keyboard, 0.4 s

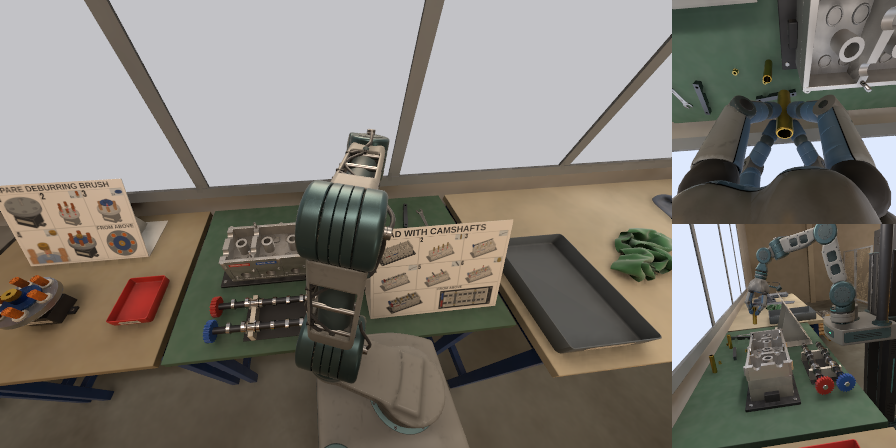R 45 512 531, -6 95 31, -72 -26 64, 17, tips 0 -18 157, 19 0 157, 0 18 157, -17 0 156. Base. Head -6 49. Camera 743, 0 75 66, 100 0 0

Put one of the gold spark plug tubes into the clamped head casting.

> a72 r4 s37 k1 q15 l2 x15
